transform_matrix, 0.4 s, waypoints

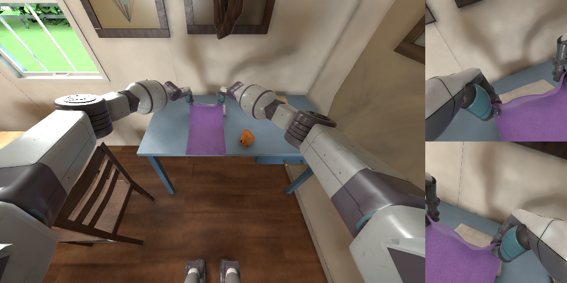R 985 -55 937, 20 26 -95, 98 0 21, 0, tips 21 46 154, 30 64 155, 6 63 155. L 985 153 938, 20 -26 -95, -98 -1 -21, 0, tips 18 -43 154, 29 -61 154, 6 -61 154. Base. Head 0 50. Camera 104 0 1544, 64 0 -77, 0 -100 0
right matrix: -0.058 0.978 0.199 0.985 0.966 0.004 0.259 -0.055 0.253 0.207 -0.945 0.937; gripper: 0.000; thumb: 0.021 0.046 0.154; index: 0.030 0.064 0.155; middle: 0.006 0.063 0.155
left matrix: -0.045 -0.978 0.204 0.985 -0.967 -0.008 -0.255 0.153 0.251 -0.208 -0.945 0.938; gripper: 0.000; thumb: 0.018 -0.043 0.154; index: 0.029 -0.061 0.154; middle: 0.006 -0.061 0.154
base: 0.000 0.000 0.000
head: -0.001 0.873

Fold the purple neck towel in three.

right matrix: -0.075 0.961 0.268 0.958 0.971 0.009 0.239 -0.055 0.227 0.278 -0.933 0.932; thumb: 0.023 0.065 0.147; index: 0.029 0.050 0.149; middle: 0.007 0.056 0.151
left matrix: -0.055 -0.959 0.279 0.958 -0.973 -0.011 -0.229 0.153 0.223 -0.284 -0.933 0.935; thumb: 0.023 -0.067 0.147; index: 0.029 -0.050 0.149; middle: 0.007 -0.055 0.151
head: 0.000 0.873
